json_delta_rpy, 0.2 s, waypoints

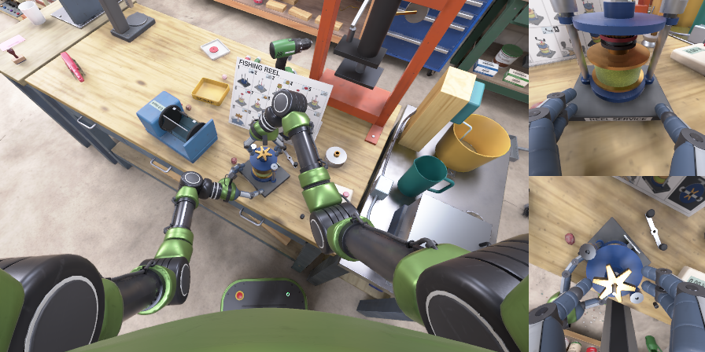R 576 -14 1062, 0 -1 -100, 5 -100 1, 68, tips 0 -43 145, 12 42 146, -12 42 147. L 532 41 934, 57 -69 -45, -79 -61 -7, 109, tips 0 63 146, 12 -63 147, -12 -63 147. Base. Camera 94 -2 1802, 46 -1 -89, -2 -100 0

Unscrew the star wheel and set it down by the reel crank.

{"right": {"position": {"x": 4.1, "y": 3.1, "z": -0.7}, "rotation": {"roll": -0.4, "pitch": 0.0, "yaw": 0.0}, "thumb": {"thumb_x": 0.0, "thumb_y": 0.5, "thumb_z": 0.0}, "index": {"index_x": 0.0, "index_y": -0.6, "index_z": -0.3}, "middle": {"middle_x": 0.0, "middle_y": 0.2, "middle_z": 0.5}}, "left": {"position": {"x": -2.7, "y": 0.4, "z": -11.3}, "rotation": {"roll": 1.4, "pitch": 0.3, "yaw": -0.1}, "thumb": {"thumb_x": 0.0, "thumb_y": 0.7, "thumb_z": 0.3}, "index": {"index_x": 0.0, "index_y": 0.3, "index_z": -0.1}, "middle": {"middle_x": 0.0, "middle_y": 0.3, "middle_z": 0.3}}, "base": {"forward": -0.1, "left": -0.2, "turn_left": 0.0}}
